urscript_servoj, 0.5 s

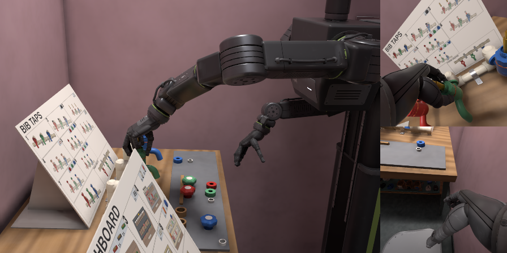R joints -54 3 10 136 24 -55 31, 207 -197 -24, -3 54 -84, 84 -44 -31, 81, tips 13 -10 103, 18 89 104, 3 90 105, -11 90 102, -24 88 86. L joints 94 17 -119 86 54 -58 94, 598 41 119, 0 0 -100, -100 -9 0, 28, tips 14 -18 105, 20 -59 106, 4 -58 104, -8 -35 48, -18 -35 43. Torso joints 757. Camera 573 1099 570, -11 -94 -33, -99 10 3
servoj([-0.9425, 0.0446, 0.1722, 2.3772, 0.4192, -0.9621, 0.5360]) # right
rq_move(0) # right
set_thumb([0.013, -0.010, 0.103]) # right
set_index([0.018, 0.089, 0.104]) # right
set_middle([0.003, 0.090, 0.105]) # right
set_ring([-0.011, 0.090, 0.102]) # right
set_little([-0.024, 0.088, 0.086]) # right
servoj([1.6485, 0.2892, -2.0749, 1.5064, 0.9473, -1.0121, 1.6378]) # left
rq_move(168) # left
set_thumb([0.014, -0.018, 0.105]) # left
set_index([0.020, -0.059, 0.106]) # left
set_middle([0.004, -0.058, 0.104]) # left
set_ring([-0.008, -0.035, 0.048]) # left
set_little([-0.018, -0.035, 0.043]) # left
set_torso([0.757])

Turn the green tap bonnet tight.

servoj([1.6502, 0.2966, -2.0759, 1.5091, 0.9466, -0.9878, 1.6068]) # left
rq_move(214) # left
set_thumb([0.015, -0.049, 0.093]) # left
set_index([0.018, -0.042, 0.100]) # left
set_middle([0.004, -0.046, 0.100]) # left
set_ring([-0.009, -0.036, 0.047]) # left
